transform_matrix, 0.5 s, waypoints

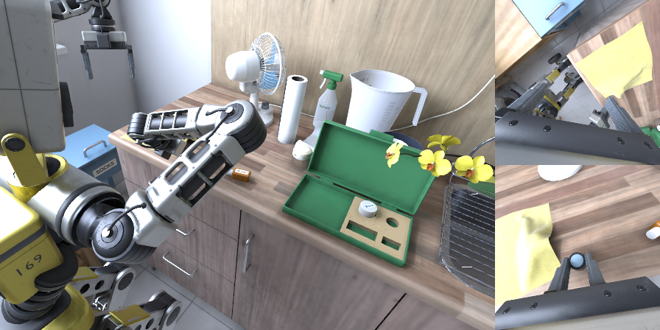R 409 -55 30, 67 -6 -74, -9 -100 0, 29. L 403 223 211, -19 -18 -97, 71 -71 0, 110. Base. Camera -138 -557 573, 69 36 -62, 51 -86 7
right matrix: 0.738 -0.087 0.669 0.409 -0.062 -0.996 -0.062 -0.055 0.671 0.005 -0.741 0.030; gripper: 0.029
left matrix: 0.683 0.706 -0.186 0.403 0.683 -0.708 -0.182 0.223 -0.260 -0.003 -0.966 0.211; gripper: 0.110
base: 0.000 0.000 0.000

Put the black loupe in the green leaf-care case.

right matrix: 0.739 -0.087 0.668 0.410 -0.064 -0.996 -0.059 -0.058 0.670 0.001 -0.742 0.056; gripper: 0.001
